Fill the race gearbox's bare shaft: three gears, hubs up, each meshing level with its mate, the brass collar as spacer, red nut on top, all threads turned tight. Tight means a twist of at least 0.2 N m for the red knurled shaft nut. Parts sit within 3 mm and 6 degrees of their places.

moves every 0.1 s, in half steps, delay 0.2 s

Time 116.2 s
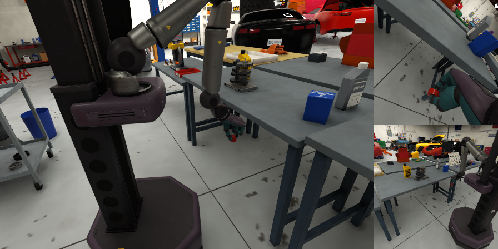C527 R539613433500600500596500528001t515535624i516556625m507545563r490543556l478542551e523474424

R499482498
hold
hold
hold
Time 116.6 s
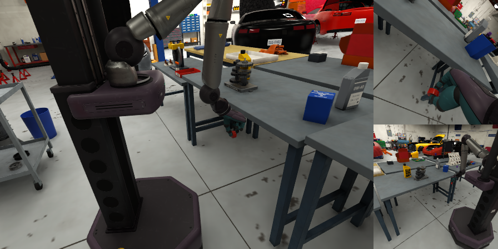C527 R539608434500600500596500528000t516535623i516556625m507545563r490543556l478542551e524469425

hold
R498496501
R498490501e501492502
R498478501e501480502
R499464498e500466500
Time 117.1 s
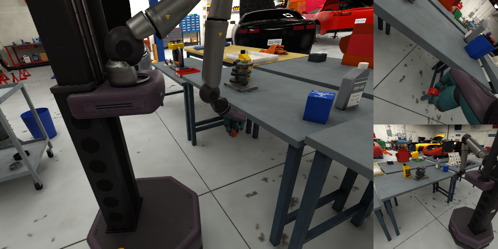C527 R539608433500600500596500528000t516535623i516556625m507545563r490543556l478542551e524469425

R499452498e499454498
R499440498t500513495e496442498
R499432498e493432497
R499434498e494436499
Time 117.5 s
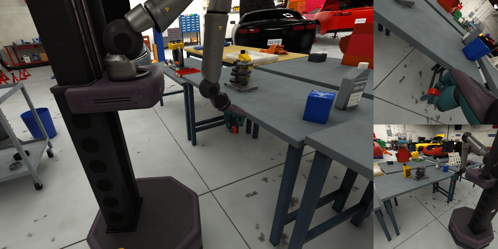C527 R539602434500600500596500528000t516535623i516556625m507545563r490543556l478542551e524464425

R499438498e497440499
R499442498e500444500
R499442498e500446500
R499442498e500446500
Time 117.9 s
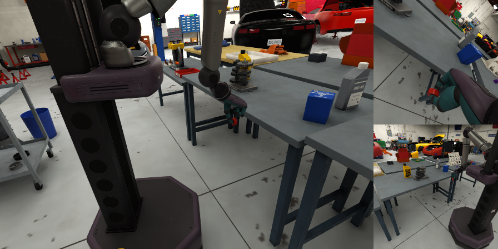C527 R539591433500600500596500528000t515535623i516556625m507545563r490543556l478542551e523454424

R499442498e500444500
R497442499e500444500
R497442499e500444500
R497442499e500444500
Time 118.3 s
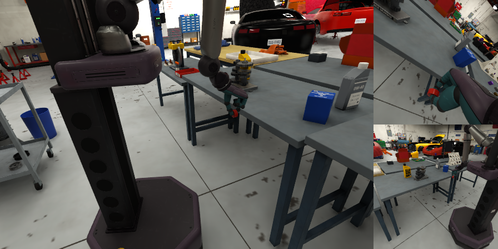C527 R540582433500600500596500528000t515535623i516556625m507545563r490543556l478542551e523444424

R499444498e500446500
R499446498e500448500
R499446498e500448500
R499446498e502448499
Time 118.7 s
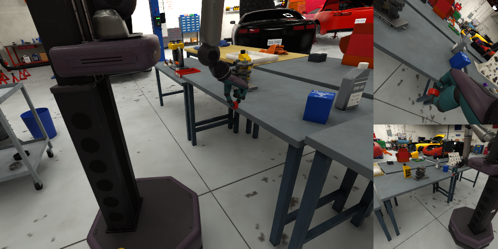C527 R539573434500600500596500528000t515535623i516556625m507545563r490543556l478542551e523435424

R499442498e500444500
R499444498t502513496e502446499
R499448498e503452501
R497460499e508464502
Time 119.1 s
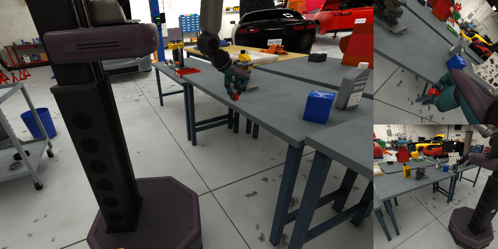C527 R539564433500600500596500528000t515535623i516556625m507545563r490543556l478542551e523426424

R499474498
hold
hold
hold
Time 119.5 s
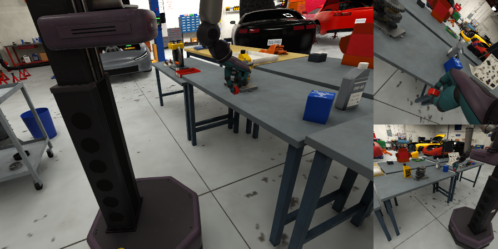C527 R540558434500600500596500528000t515535623i516556625m507545563r490543556l478542551e524419425

B500501500
B503506500
R497498499 B509515500
B516527500
B522538500
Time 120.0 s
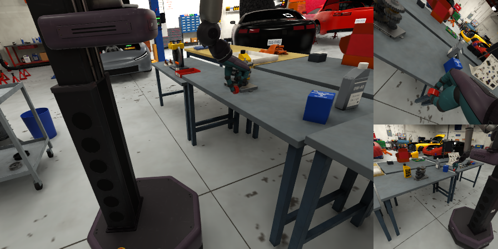C527 R540558434500600500596500528000t515535623i516556625m507545563r490543556l478542551e524419425

B528547500
B532553500
B534557500
B535558499
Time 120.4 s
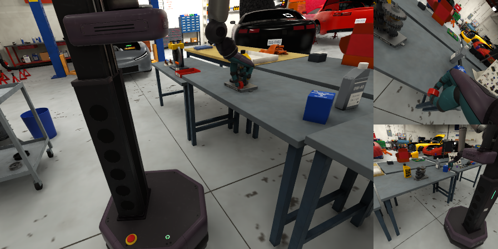C527 R549558451500600500596500528000t515535623i516556625m507545563r490543556l478542551e532419439

B534558499
B533555500
B529550500
B525542500
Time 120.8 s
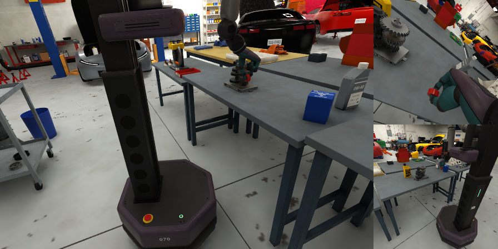C527 R564558475500600500596500528000t515535623i516556625m507545563r490543556l478542551e546419463

B520533500
B514523500
B507512500
hold
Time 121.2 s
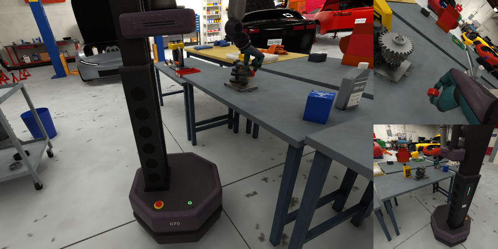C527 R573558491500600500596500528000t515535623i516556625m507545563r490543556l478542551e557419481

hold
hold
hold
hold
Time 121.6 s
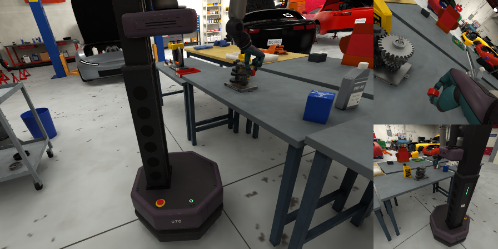C527 R574558492500600500596500528000t515535623i516556625m507545563r490543556l478542551e558419484

hold
hold
R508508497502500492500
R521520496505500485500
R539538495508502474500
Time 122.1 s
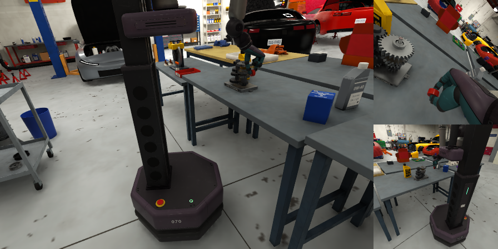C527 R574558493500600500596500528000t515535623i516556625m507545563r490543556l478542551e558419484

R552550493509502466500
R561560493511504458500
R564564493512504455500
R564564493513504452500
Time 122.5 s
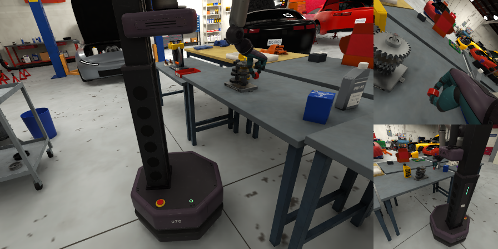C527 R580563493511599504595488527000t515535623i516556625m507545563r490543556l478542551e563428483

R564564493512502455500
R558562495510502459500
R549558496509502466500
R533554496506502475500
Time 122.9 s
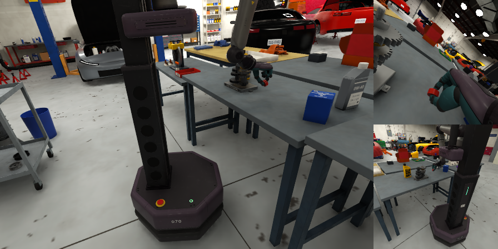C527 R592573492536593510590462524000t515535623i516556625m507545563r490543556l478542551e569451482

R517550497
R506540499503500493500
R501528497
R499518498
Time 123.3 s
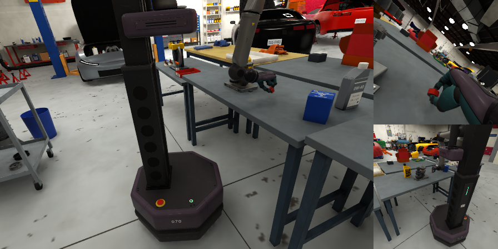C527 R599583492551585513583448521000t515535623i516556625m507545563r490543556l478542551e569468480

R499512498
hold
R497504499
hold
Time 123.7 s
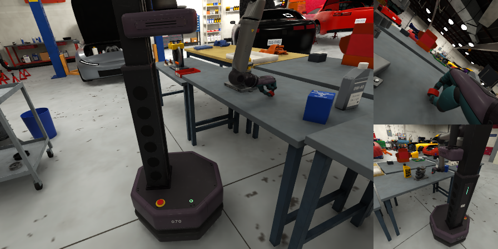C527 R600587492551585514582447521000t515535623i516556625m507545563r490543556l478542551e569472479

hold
hold
hold
hold
R498500497
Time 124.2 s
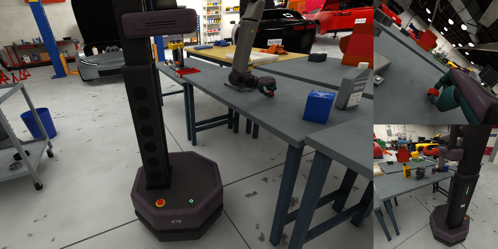C527 R599588492551585514582447521000t515535623i516556625m507545563r490543556l478542551e569473479

hold
hold
R496498498t501507498i501494498
R496494498t499500500i500499500
R493494497t500498500i500502500
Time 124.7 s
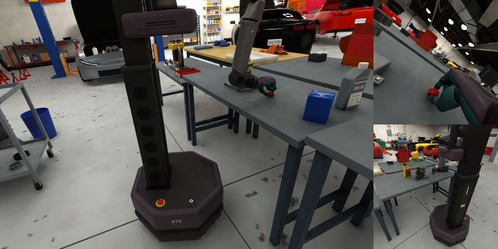C527 R599588492551585514582447521000t516535623i516556625m507545563r490543556l478542551e569473479

R493494497t500500499i500501500
R493494497t501499500i500502500
R494494499t501500500i500500499
R494494499t500489501i499512500m500500502r500499502l500499501
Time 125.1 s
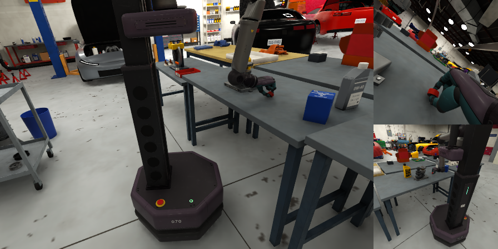C527 R599587491551585514582447521004t515533623i516558625m507545563r490543556l478542551e569473479

R493494497t499491500i499508500m500501504r500497503l501497503
R493494497t499489500i499512500m500500505r500498506l500499504
R493494497t500496500i500505500m499498507r500499503l500499503
R493496497t500495500i500507500m499498506r500500502l501499505
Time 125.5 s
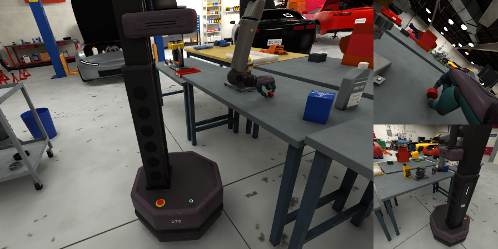C527 R598586491551585514582447521017t515524624i515567625m507545566r490541558l478540553e569472479

R493496497t500496500i500506500m500499504r500500502l501499504
R493496497t500495500i500506500m500500502l501500504
R493496497t500495500i500505500m500500502r500500502l500500502
R494496499r500500502
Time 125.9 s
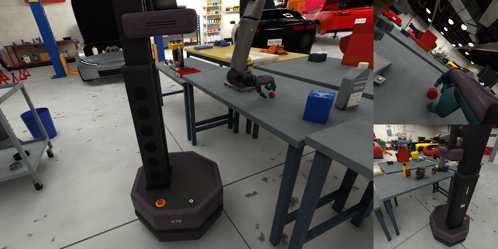C527 R597586491551585514582447521026t515518624i515576625m506543573r490541562l479539558e569472479

R494498499r500500502
R494498499r500500502
R493496497
R493482497
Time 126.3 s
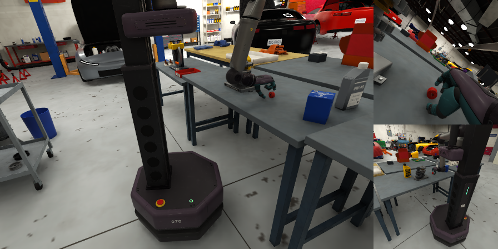C527 R596585491551585514582447521032t515515624i515579625m506543574r490541565l478539559e569472479

R496466498498500501500
R500458500498502508500
R503460501495504519500
R506466501496508531500
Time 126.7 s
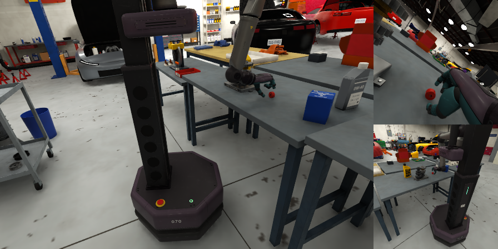C527 R596582490551585513582447521032t515514624i515579625m506543574r490541565l479539559e569470479

R507472503494508539500
R508478502492510545500
R508480502491510546500
R508480502490510549500
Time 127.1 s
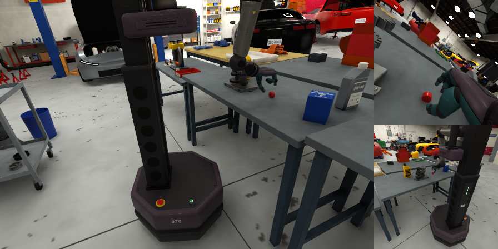C527 R596577491536593509591463519032t515514624i515579625m506543574r490541565l479539559e569456480

R507480503491510546500
R507484503494508539500
R504488502496506531500
R503492501
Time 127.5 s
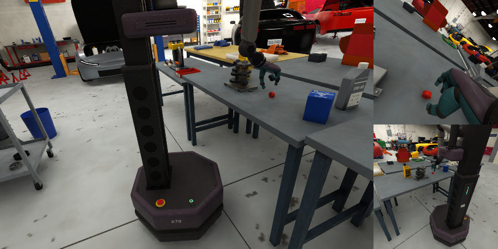C527 R597575491511599502598489515032t515514624i515579625m506543574r490541565l479539559e567440481

hold
R499496498499500503500
hold
hold
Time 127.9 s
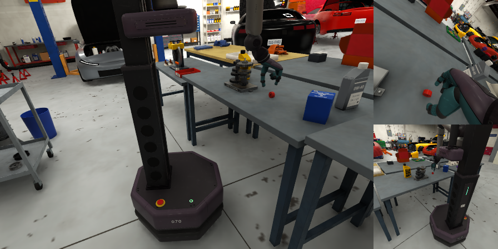C527 R597574491500600501599500513032t515514624i515579625m506543574r490541565l479539559e565435482

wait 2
R499518498
R502536499
R502550499
R501548497
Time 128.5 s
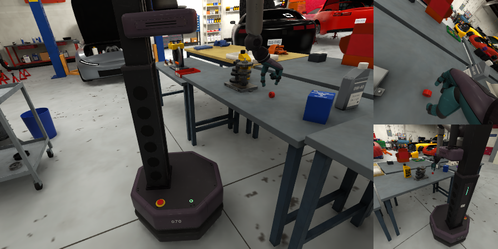C527 R597574491500600501599500513032t515514624i515579625m506543574r490541565l479539559e565435482

R493538497
R485526495
R481512495
R477504493
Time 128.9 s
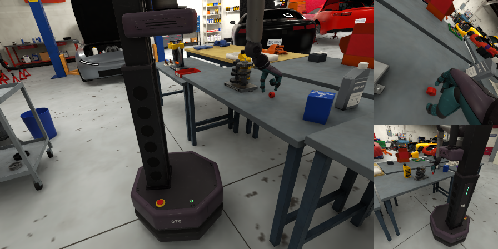C527 R597582491500600501599500513032t515514624i515579625m506543574r490541565l479539559e567442482

R477500493
R474500492
R474500492
R477496493
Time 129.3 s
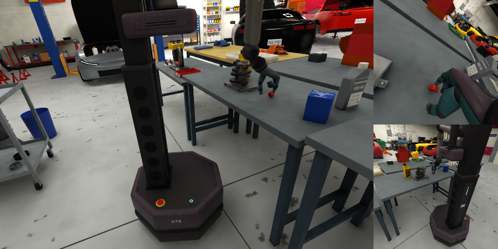C527 R594584490500600501599500513032t515514624i515580625m506543574r490541565l479539559e568444482

R491488496
R506480499
R521472499
R526472500
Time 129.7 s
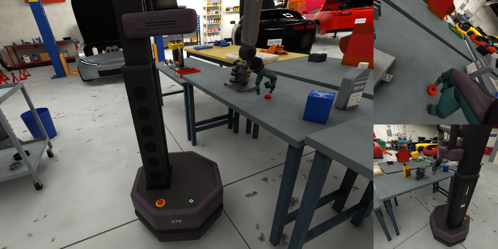C527 R591584490500600501599500513032t515514624i515580625m506543574r490541565l479539559e568444481

R521478499
hold
hold
hold
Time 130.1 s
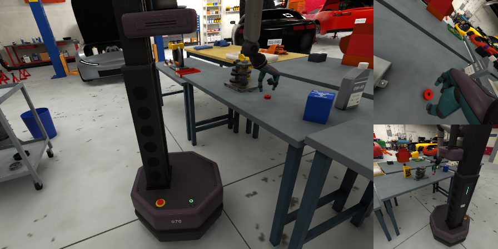C527 R594579490500600501599500513032t515514624i515580625m506543574r490541565l479539559e567440481

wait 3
R498500501493496497500t500502500i500498500
R497500502484492493500t501508500i501493500m500500499r500500499l500500499
R496502505475484490500t500503500i500498500m500501500r500500501l501500500
R494504506466480486500t500508499i500493499m500500498r500500499l501500499
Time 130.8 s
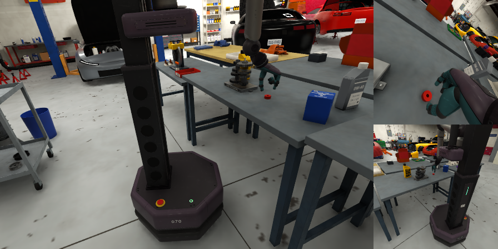C527 R595579490500600500599500514032t515514624i515579625m506543574r490541565l479539559e567439481

R494506506462476484500t499499500i499501500m500500501r500500501l500500501
R495506508459476483500m500500501
R494506506459474483500t500497501
R494506506459476483500
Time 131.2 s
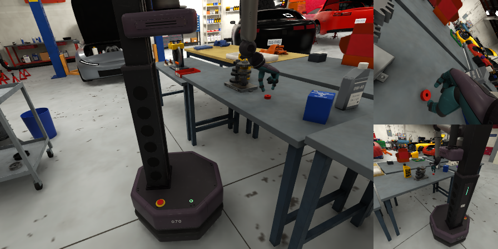C527 R595580490508598484597496524022t515521624i515573625m506543573r490541565l479539559e564442496

R494506506459474483500
R494506506459476483500
R493508504459474483500
R493508504459476483500
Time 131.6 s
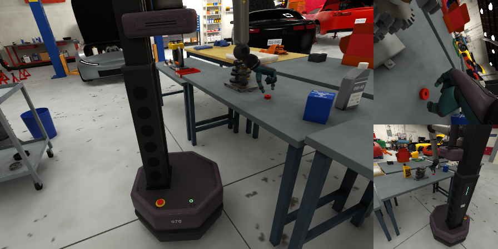C527 R595581490521591464592495539027t515518625i515576625m506544574r490541566l478539560e557448513

R493508504459476483500
R495508503464478484500
R494516501472484489500
R497524499483490492500
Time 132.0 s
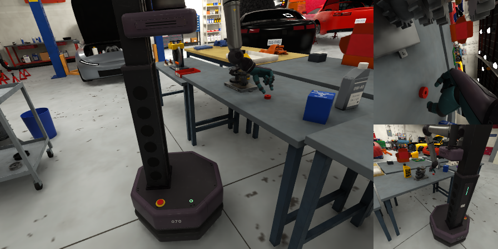C527 R594582491535578448585497553027t515518625i515576625m506544574r490541566l478539560e548456526

R497522499
hold
hold
hold
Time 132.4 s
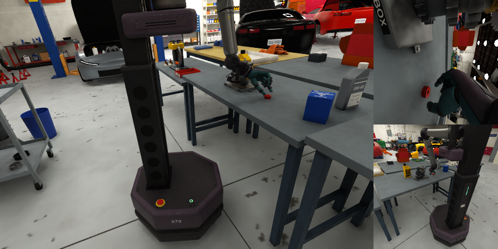C527 R594585491543569441581500559027t515518625i515576625m506544574r490541566l478539560e542464531

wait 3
R499508498
R501518497
R501526497
R501526497
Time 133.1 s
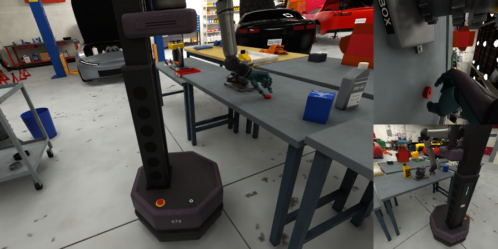C527 R594586491544568441580500559027t515518625i515576625m506544574r490541566l478539560e542465531

R501520497
hold
R499502498
R498498497498500501500t500506500i500495500
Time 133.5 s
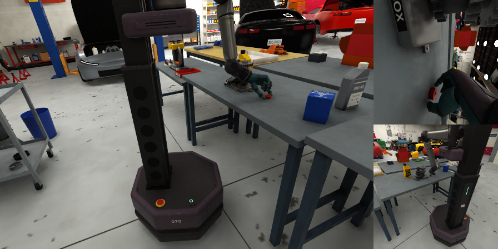C527 R595590490544568441580500559027t515518625i515576625m506544574r490541566l478539560e543469531

hold
R499498498t500506500
Rt500505500i500496500
Rt500505500i500496500
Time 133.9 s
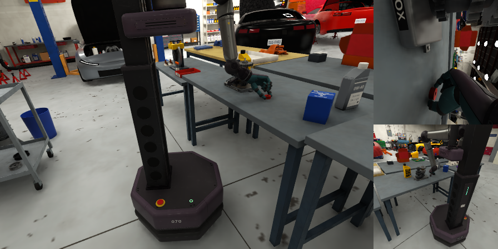C527 R595590490543568441580500559020t515523625i515572625m506544574r490541566l478539560e543469531

Rt500505500i500496500
Rt500501500i500499500
Rt501506498i501494499m500500499r500500499l501500499
Rt501511497i501489498m500500497r500500497l501500497
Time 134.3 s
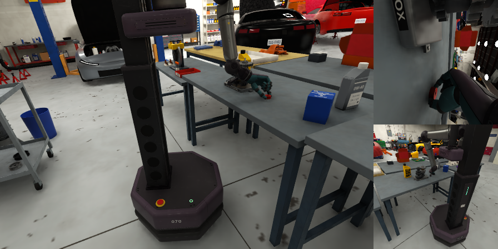C527 R595590490543568441580501559015t515527625i515570625m506544574r490541566l478539560e543469531

Rt502514496i502486496
Rt501513496m500500497r500500497l501500497
Rt501514496i502485496m500500497r500500497l501500497
Rm500500497
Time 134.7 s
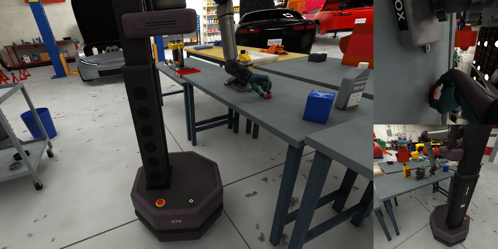C527 R595590490543568441580501559013t515528624i515569625m506544572r490541563l479539557e543469531

Rm500500497r500500497l500500498
Rm500500497r500500497l500500498
hold
Rm500500497r500501498l500501498
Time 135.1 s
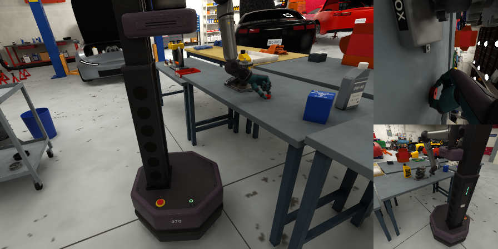C527 R595590490543568441580501559013t515528624i515568625m506544568r491540560l479539554e543469531

hold
hold
R499484498502500499500i502486497m500501498r499501499l500501499e496490505
R499472498504500500500
R501468497513504502500
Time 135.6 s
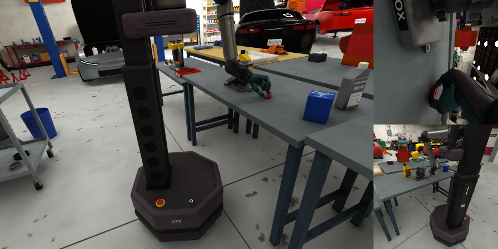C527 R595590490543568441580501559013t515528624i515569625m506544564r491541557l479540552e543469531

R502474499521508503500r500501499l500501499
R504484495532514506500
R504490495539518509500
R504494495543518509500
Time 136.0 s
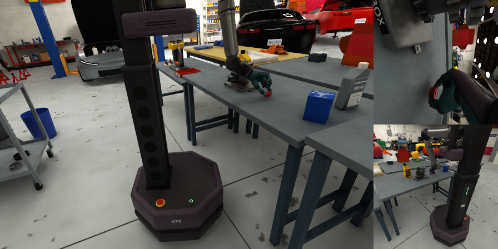C527 R595586490541573445582497557013t515528624i516569625m506545563r490542556l478541551e544465530

R507494496546520509500
R504496495546520509500
R506494494546520509500
R503496493546518509500
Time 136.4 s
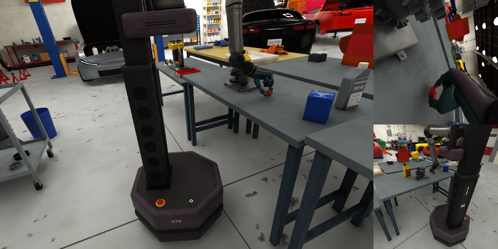C527 R595586491532586460588489546013t515528624i516569625m506545563r490543556l478542551e552459521

R505496492547518508500
R505498492546518509500
R505498492546520509500
R506498494546520509500
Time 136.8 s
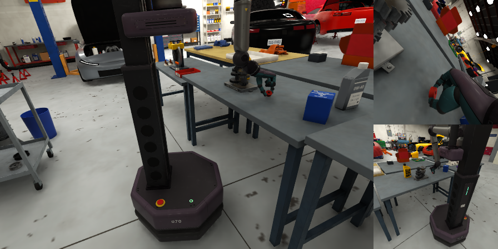C527 R596586491524595481593483533013t515528624i516569625m506545563r490543556l478542551e561454507

R503498493546520509500
R505498492546520509500
R503498493545518508500
R503500493546518507500
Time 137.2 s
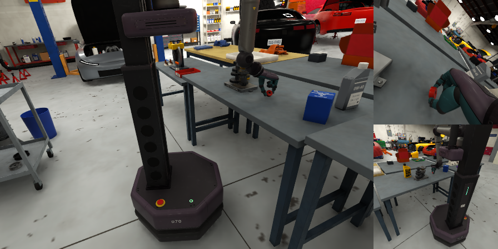C527 R597586491517598504597482517013t515528624i516569625m506545563r490543556l478542551e567453492

R502500492546518509500
R502500492546520509500
R502500492546520509500
R501502494546520509500
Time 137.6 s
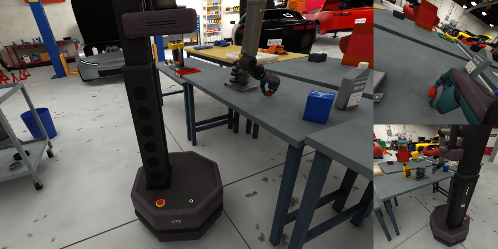C527 R597586491514595527599485502013t515528624i516569625m506545563r490543556l478542551e570454476

R501502494546520509500
R501504494546518509500e495532423
R501502494545518508500
R500504496537516507500
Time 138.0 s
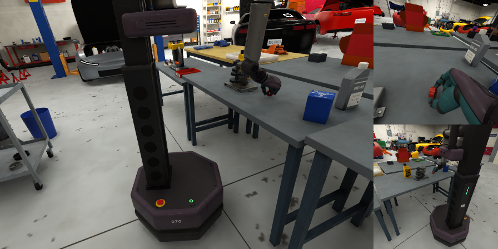C527 R598586491514586549599492487013t515528624i516569625m506545563r490543556l478542551e570458461

R501500497529512505500
R501500497518508503500
hold
hold
